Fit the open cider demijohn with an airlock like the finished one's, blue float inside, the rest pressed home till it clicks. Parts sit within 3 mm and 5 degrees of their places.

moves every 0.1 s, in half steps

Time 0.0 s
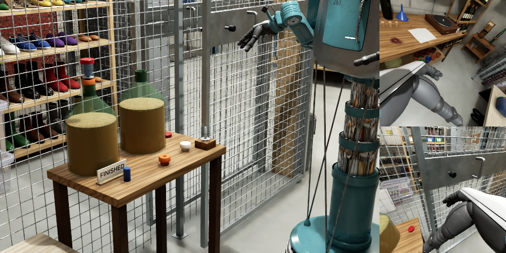C519 R554579726433574493489499599096t515488623i521606624m504606625e628576756 L614568551413550497474460588096t515512623i521394624m504394625e705570605

hold
B502502498
B506506493
B511512486
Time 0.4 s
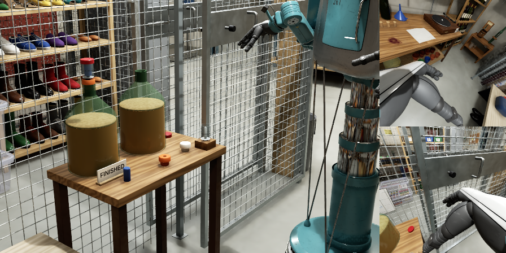C519 R554579726433574494490500600096t515488623i521606624m504606625e629576754 L611567549413550499475460588096t515512623i521394624m504394625e703570603

B517518479
B523524472
B528529466
B532533461
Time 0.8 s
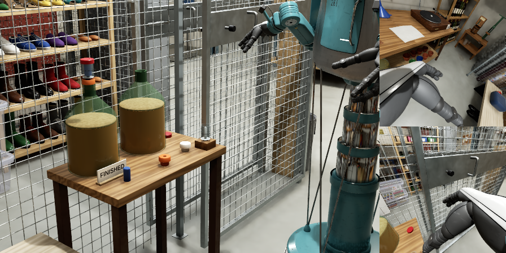C519 R553579720432574500500500600096t515488623i521606624m504606625e630576744 L593568539414550507484460590096t515512623i521394624m504394625e692570586

B537537456
B541541452
B543543448
B545545445
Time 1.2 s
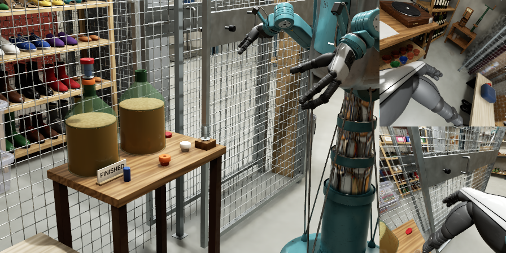C519 R550579712433574511515499599096t515488623i521606624m504606625e629576724 L562568527416550520498460592096t515512623i521394624m504394625e667570559

B547547444
B549548443
B549547442
B548547443
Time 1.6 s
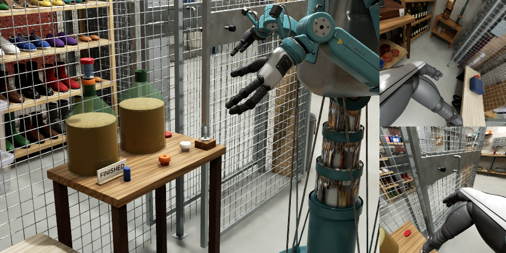C519 R545579703436574522533499595096t515488623i521606624m504606625e625576701 L523568519421550535514460590096t515512623i521394624m504394625e633570532

B546546445
B544544447
B542541450
B539538454
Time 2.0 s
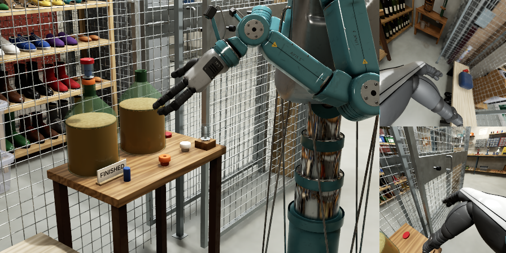C519 R539579695441574533548499588096t515488623i521606624m504606625e618576680 L487568517427550547529460587096t515512623i521394624m504394625e597570512

B534534459
B529530464
B524526470
B519521476
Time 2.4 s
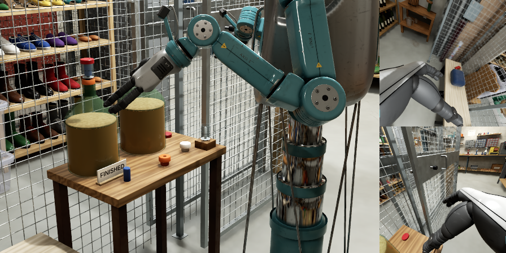C519 R534579691445574539557499582096t515488623i521606624m504606625e610576667 L464568520433550555538460583096t515512623i521394624m504394625e571570502

B514515483
B508508490
B503503496
hold
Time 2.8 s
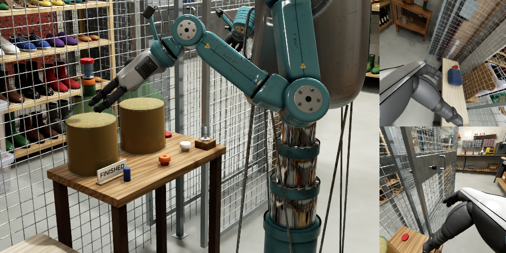C519 R533579691446574540559499581096t515488623i521606624m504606625e608576663 L458568521434550556540460582096t515512623i521394624m504394625e562570500

hold
hold
hold
hold
R500502500
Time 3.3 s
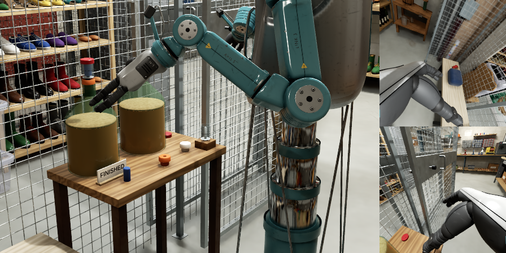C519 R533579691446574540559499581096t515488623i521606624m504606625e608576663 L459568521434550556540460582096t515512623i521394624m504394625e562570500

R500510500e502512482 L500510500e499520524
R500522500e505526466 L500524500e497544546
R500536500e503540462 L498538500e495558554
R500548500e507542462 L498548502e497562554
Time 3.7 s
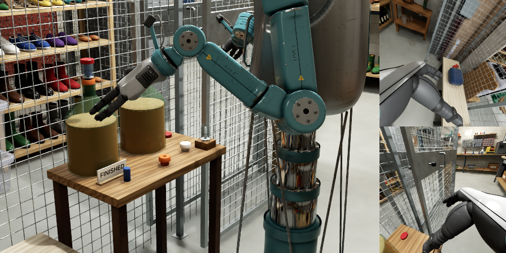C519 R533585691446574540559499581096t515488623i521606624m504606625e609581657 L458574521434550556540460582096t515512623i521394624m504394625e562578507

R498556500e509542442 L500556500e499560550
R498556500500500498500e506542440 L500552500e499554542
R500550500e499540464 L500544500e495550532
R498546500500500498500e498540490 L500540500e487554544
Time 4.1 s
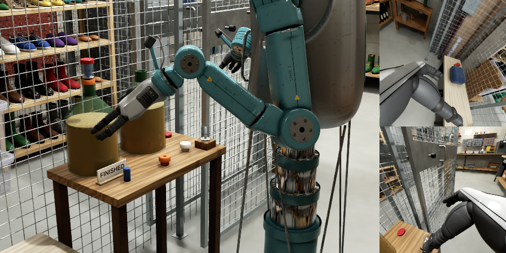C519 R533596691447575540559499581096t515488623i521606624m504606625e610590647 L458585521434550556540460582096t515512623i521394624m504394625e562590516

R498550502498500496500e496542498 L498544500500500498500e483556560
R498552502498500496500e498540500 L498550502e487550548
R498550500e498540502 L498552502498500496500e493544522
R498548500500500496500e498540502 L498550500e494542504
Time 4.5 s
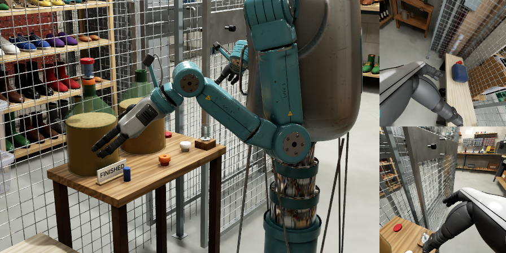C519 R532607691448576539559498581096t515488623i521606624m504606625e609598647 L458595521435552556539460583096t515512623i521394624m504394625e559601525

R498546500498500496500e496540500 L496548500498500496500e494542500
R498540500e494540500 L496542502e492540496
R500524500500500498500e494532502 L498526502e492530496
hold
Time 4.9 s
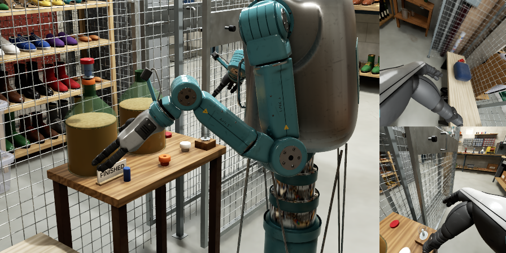C519 R532614691450577539559497581096t515488623i521606624m504606625e608607647 L458603521436553556539459583096t515512623i521394624m504394625e558609525

R500500500500500500500
hold
hold
L500502500
R498504500500498500500t500505501i500495501m500495500
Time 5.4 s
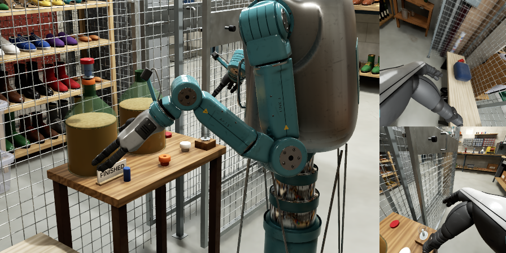C519 R532614691450577539559497581096t515488623i521606624m504606625e608607647 L458602521436553556539460583096t515512623i521394624m504394625e558609525

R494508496500492500500t500510501i500490501m500489500
R488514494500484498500t500511501i500488501m500488500
R480522492500476498500t500513500i500488500m500488500
R472526489500470498500t500512500i500489500m500488500e523490539
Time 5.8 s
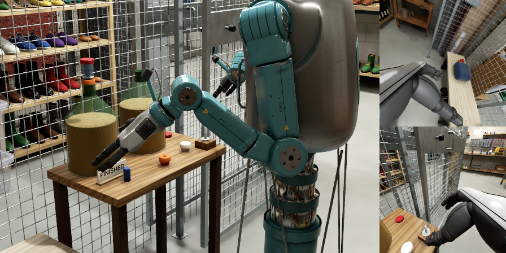C519 R529617689447578533550497587078t515500624i521593626m504594625e611606650 L458603521436553556539460583096t515512623i521394624m504394625e558609525

R470530487498466498500t500505500i500498500m500498500e521490551
R468530487498464496500t501521499i500487500m500492499e519488550
R468530487500464496500t500503500i500497500m500497500e517488546
R468530485500464498500t500514499i500491500m500494500
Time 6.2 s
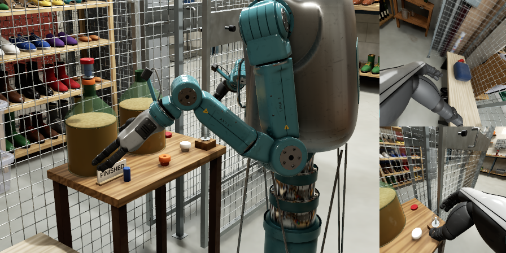C519 R523622687443579520529496596056t516514624i521583626m504586625e615603660 L458602521436553556539460583096t515512623i521394624m504394625e558609525

R470532485498464498500t499493500i500503499m500499500
R470530487498464498500i500503500
R468530487500464498500t500492500m500501500
R466530487500464498500
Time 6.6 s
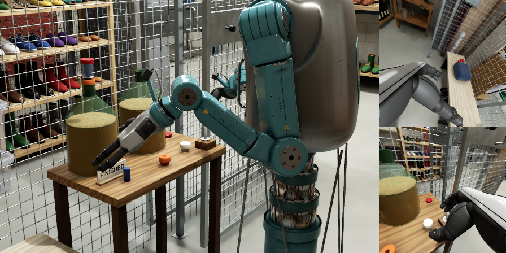C519 R516630682441580503499496600059t515510624i521584626m504584625e616601670 L458603521436553556539460583096t515512623i521394624m504394625e558609525

R466530487500464496500
R466530487498464496500
R468530487498464498500
R468528487500464498500
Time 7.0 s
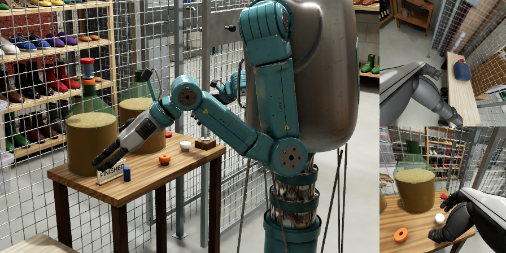C519 R509637679444582487473497596060t515509624i521585626m504584625e613598680 L458603521436553556539460583096t515512623i521394624m504394625e558609525

R466530485500464498500
R466528487498466498500
R468524485498468498500e465480559
R470518483498472500500e435452602
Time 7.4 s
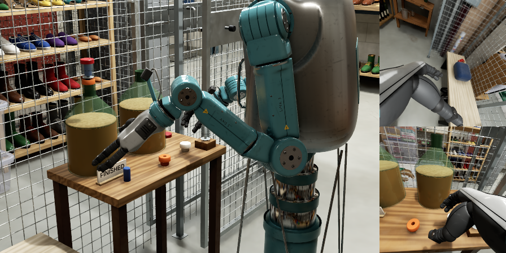C519 R502642675450583473450498586060t515509624i521585626m504584625e607595690 L458603521436553556539460583096t515512623i521394624m504394625e558609525

R474518483500474498500e407428624
R480522496500476496500e399418610
R482524500500478496500e406426578
R480524497500476496500e415438552
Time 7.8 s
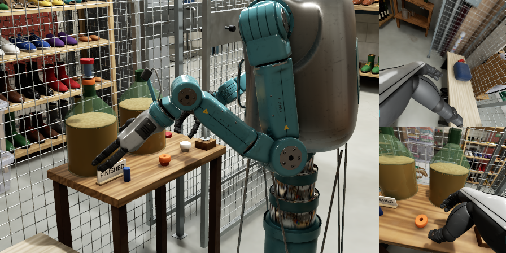C519 R498646673456583466437498577060t515509624i521585626m504584625e587581712 L458603521436553556539460583096t515512623i521394624m504394625e558609525

R474524491498472496500e421452532
R476522493498474498500e440466518
R482516494500480498500e460480509
R490510494500486498500e478492503
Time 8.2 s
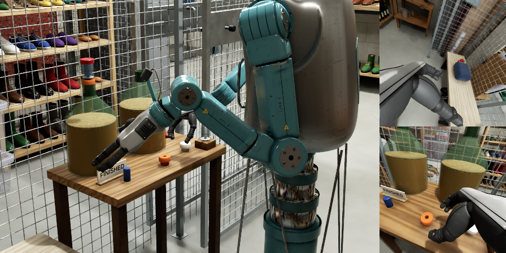C519 R493652671465584458423500564060t515509624i521585626m504584625e575573716 L458603521436553556539460583096t515512623i521394624m504394625e558609525

hold
hold
hold
R498502500
R488510498
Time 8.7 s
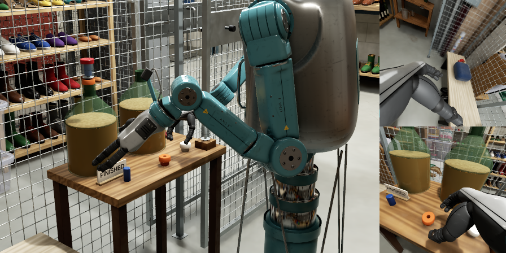C519 R492652671467584457421500561060t515509624i521585626m504584625e573573716 L458603521436553556539460583096t515512623i521394624m504394625e558609525

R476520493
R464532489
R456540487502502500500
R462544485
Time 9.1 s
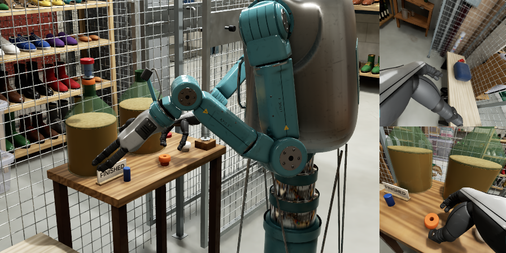C519 R486657669467584457421500561060t515509624i521585626m504584625e567578712 L458603521436553556539460583096t515512623i521394624m504394625e558609525

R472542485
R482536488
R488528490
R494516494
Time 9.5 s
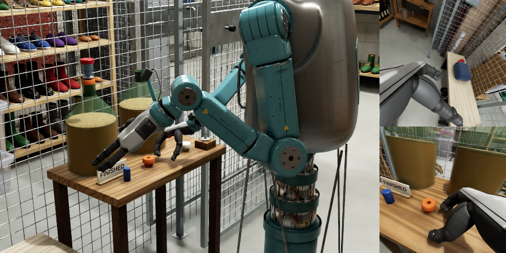C519 R481666666467584457421500562060t515509624i521585626m504584625e563584706 L458603521436553556539460583096t515512623i521394624m504394625e558609525

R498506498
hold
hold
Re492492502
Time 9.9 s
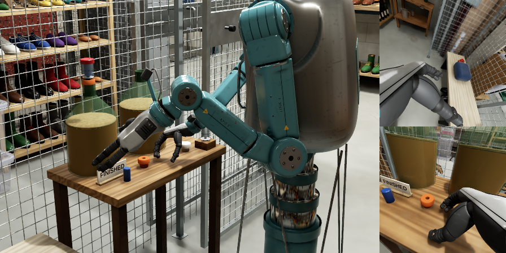C519 R480667666467584457421500562060t515509624i521585626m504584625e563584705 L458603521436553556539460583096t515512623i521394624m504394625e558609525

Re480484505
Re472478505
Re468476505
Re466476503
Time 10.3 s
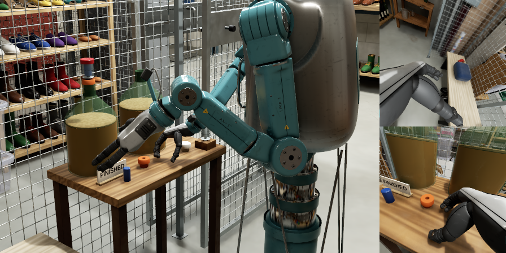C519 R480667666466584457422500562060t515509624i521585626m504584625e557580706 L458602521436553556539460583096t515512623i521394624m504394625e558609525

Re466478503
R500496500498496502500e480480505
R504490500496490502500
R508482500492482504500
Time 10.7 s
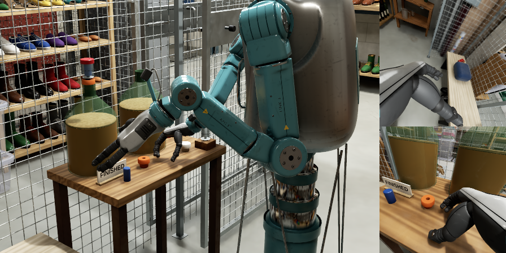C519 R481666666467583455420500559060t515509624i521585626m504584625e553576708 L458603521436553556539460583096t515512623i521394624m504394625e558609525

R508476500490474508500
R510472500488470508500
R510468498486468508500
R510472496490464506500
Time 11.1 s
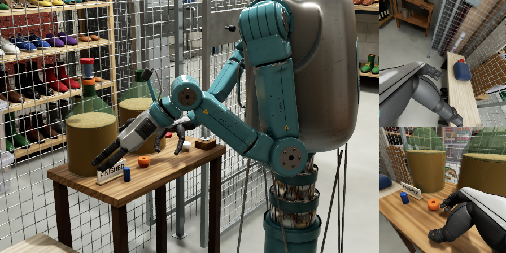C519 R483660665473577442409500541060t515509624i521585626m504584625e560574712 L458603521436553556539460583096t515512623i521394624m504394625e558609525

R506480494498462502500
R502484492502462500500
R502484492504464500500
R504486496504464498500
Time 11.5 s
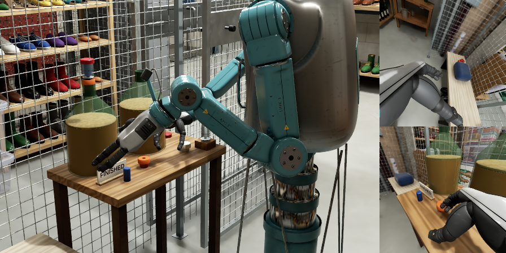C519 R484657663488577437402499518060t515509624i521585626m504584625e567578712 L458603521436553556539459583096t515512623i521394624m504394625e558609525

R502484492504462500500
R498486492504466500500
R496486492506474500500
R494490496510490498500
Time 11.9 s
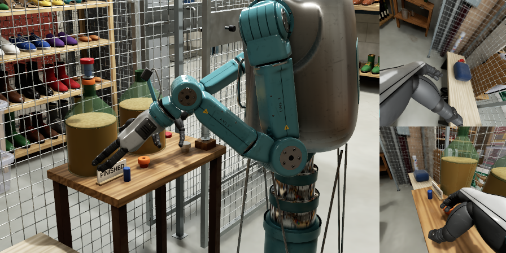C519 R485653662505580440400499491060t515509624i521585626m504584625e566580710 L458603521436553556539460583096t515512623i521394624m504394625e558609525

R496494498512506496500
R498496500514518498500e483460522
R500494496512518500500
R500492494508516500500e500486508
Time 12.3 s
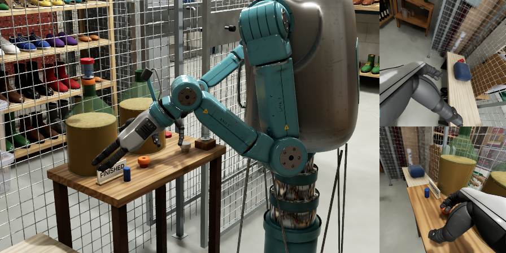C519 R484652662501585447400501499060t515509624i521585626m504584625e563573714 L458603521436553556539460583096t515512623i521394624m504394625e558609525

R496494496508514500500e512508498
R494496498510516500500
R492496498514520498500
R492498500518524498500
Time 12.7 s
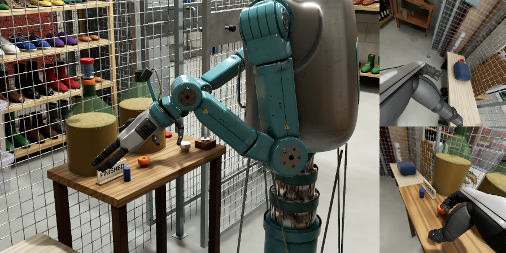C519 R483651661496589454401501511060t515509624i521585626m504584625e568578712 L458603521436553556539460583096t515512623i521394624m504394625e558609525

R490496504516530500500
R490496504510534502500
R490500504502536504500
R492502504494536506500
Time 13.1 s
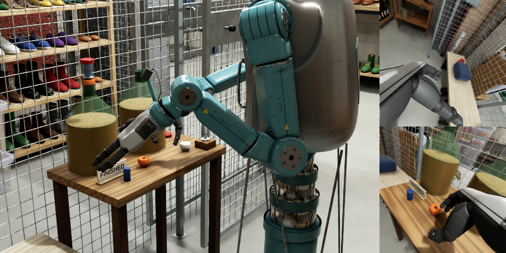C519 R481651662485592462406499535060t515509624i521585626m504584625e573587705 L458603521436553556539460583096t515512623i521394624m504394625e558609525

R492502504492534508500e521532473
R492502504492534508500e517530470
R492504504490536508500e517532464
R492504504490536506500
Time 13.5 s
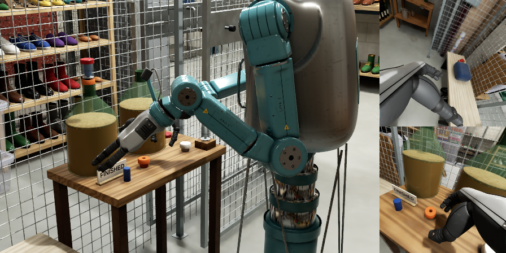C519 R478651663471588462418498558060t515509624i521585626m504584625e577594699 L458603521436553556539460583096t515512623i521394624m504394625e558609525

R492504504492534506500
R492504504492534506500
R494504502492530506500
R496502500496522504500
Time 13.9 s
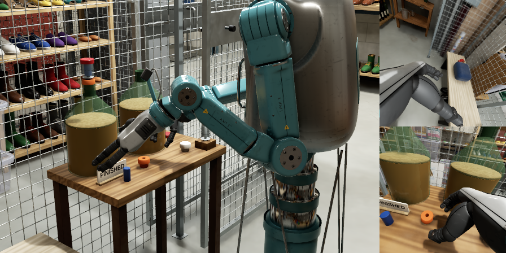C519 R476652664458584465435500576060t515509624i521585626m504584625e579600690 L458603521436553556539460583096t515512623i521394624m504394625e558609525

R496502500498512502500
hold
R500500500
R500500500500500500500
hold
R494504500
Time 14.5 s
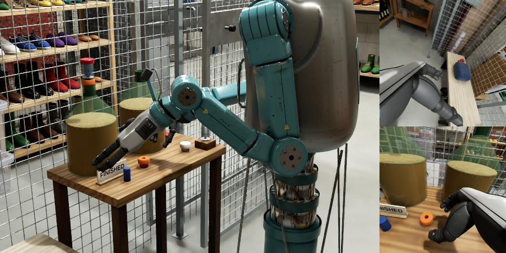C519 R476652664455583466439500580060t515509624i521585626m504584625e580601688 L458603521436553556539460583096t515512623i521394624m504394625e558609525

R482512498
R468524495
R454536495
R452542493500502500500
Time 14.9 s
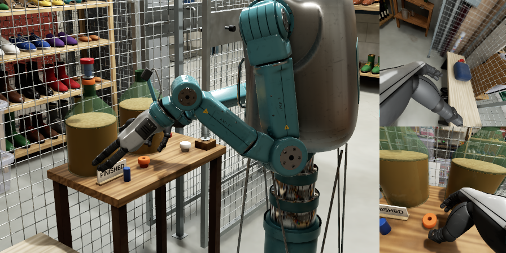C519 R470657664456583466439500579060t515509624i521585626m504584625e574603684 L458603521436553556539460583096t515512623i521394624m504394625e558609525

R460542491e457508469
R472538489e467504475
R480534492
R488524492
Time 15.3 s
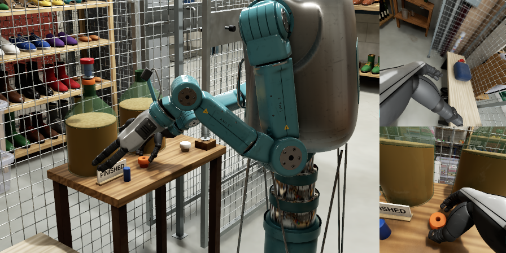C519 R463665662455583467440500580060t515509624i521585626m504584625e566604678 L458603521436553556539460583096t515512623i521394624m504394625e558609525

R496514496
hold
hold
hold
Rt500506500i500496500m500495500
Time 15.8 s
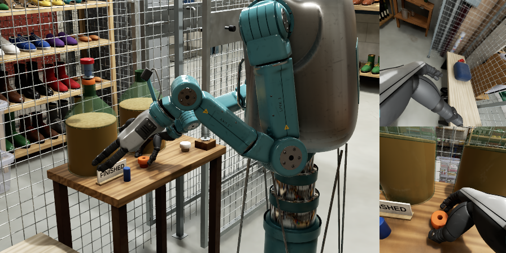C519 R462667661455583467440500580060t515509624i521585626m504584625e565604676 L458603521436553556539460583096t515512623i521394624m504394625e558609525

Rt500512500i500490500m500489500
Rt500513500i500489500m500488500
Rt500511500i500488500m500488500
Rt500509500i500494500m500495500
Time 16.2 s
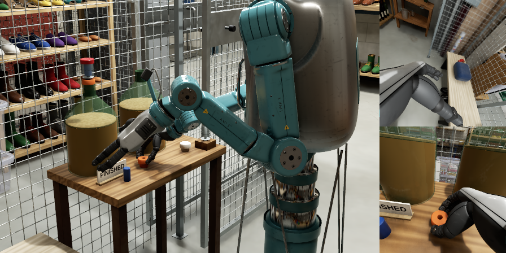C519 R462667661455583467440500580038t515520625i521573626m504573626e565604676 L458603521436553556539460583096t515512623i521394624m504394625e558609525

Rt500499500i500498500m500499500
R500500500t500507499i500496499m500499499
Rt501513497i500492498m500496498
R500492500t501516496i500490497m500495498
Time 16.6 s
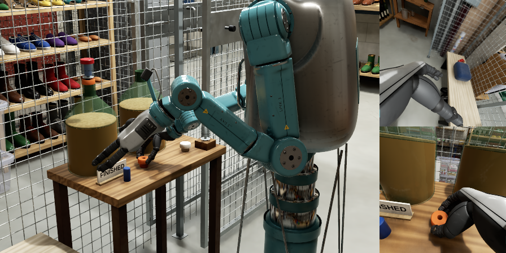C519 R462667661455583467440500580038t515520625i521572626m504573625e565604676 L458603521436553556539460583096t515512623i521394624m504394625e558609525

R500474500t501517496i499489497m500493498
R502450498
R510424492i499489498
R518408486e519490532
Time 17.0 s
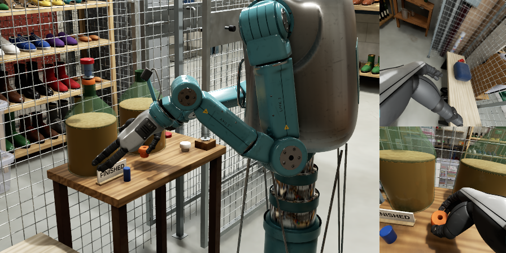C519 R464654660455583467440500580037t515521624i521572625m504572625e568604680 L458603521436553556539460583096t515512623i521394624m504394625e558609525

R524400481e517490532
R527396479e513490526
R528396481e509490522
R528394491e503488524
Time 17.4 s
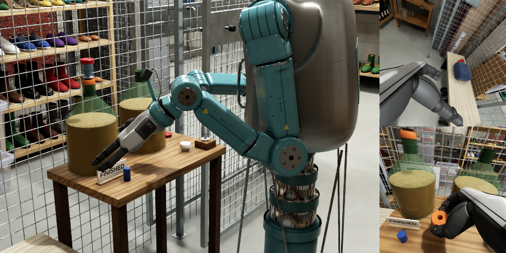C519 R469635656455583467440500580037t515521624i521572625m504572625e571602686 L458603521436553556539460583096t515512623i521394624m504394625e558609525

R524394509e497484530
R517398530e495476538
R513408552e497468548
R508418570e501460556
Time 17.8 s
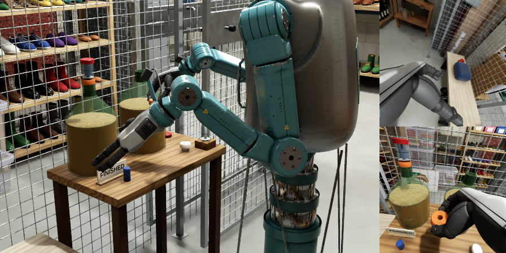C519 R474612664455583467440500580037t515521624i521572625m504572625e570597694 L458603521436553556539460583096t515512623i521394624m504394625e558609525

R502430584500502500500e507456558
R498438592e513452558
R498444596
R498444596
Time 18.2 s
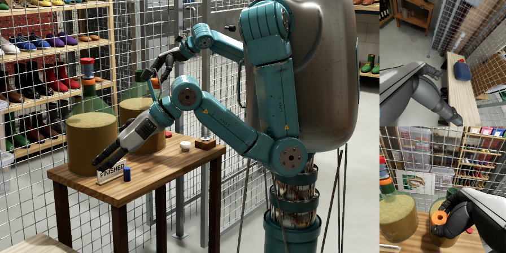C519 R473599684455583467441500580037t515521624i521572625m504572625e573587706 L458603521436553556539460583096t515512623i521394624m504394625e558609525

R498444596
R498444594
R498448590
R498454578
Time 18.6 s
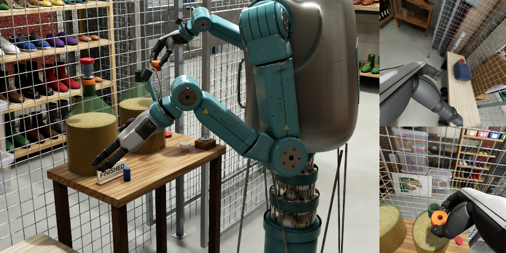C519 R473587703455583467441500580037t515521624i521572625m504572625e575577714 L458603521436553556539460583096t515512623i521394624m504394625e558609525

R499466558
R499480534
R500492514
hold
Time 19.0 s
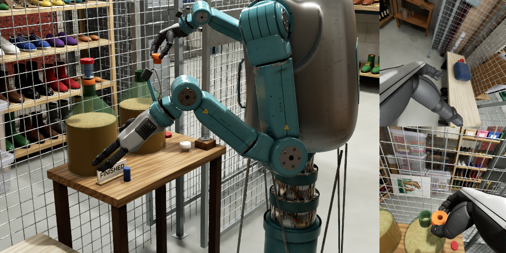C519 R473583709455583467441500580037t515521624i521572625m504572625e576573717 L458603521436553556539460583096t515512623i521394624m504394625e558609525

hold
hold
R488502496
R474504493
R456504491
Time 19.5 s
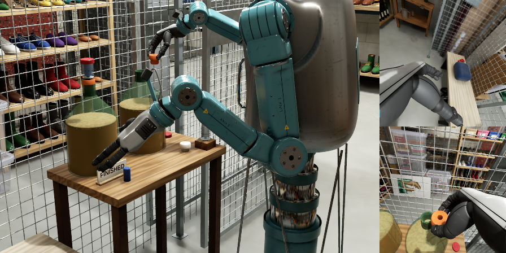C519 R469584709455583467441500581037t515521624i521572625m504572625e573574716 L458603521436553556539460583096t515512623i521394624m504394625e558609525

R444504489
R444508487
R454510489
R472516493
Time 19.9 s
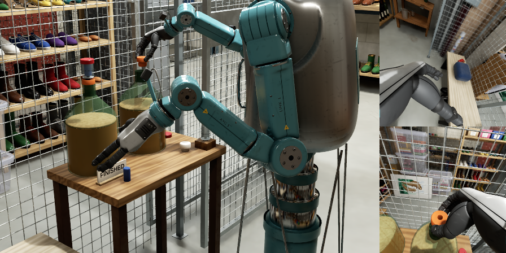C519 R458586706455583467441500580037t515521624i521572625m504572625e562576712 L458603521436553556539460583096t515512623i521394624m504394625e558609525

R486520498
R496522500
R500520500e506502502
R500518500
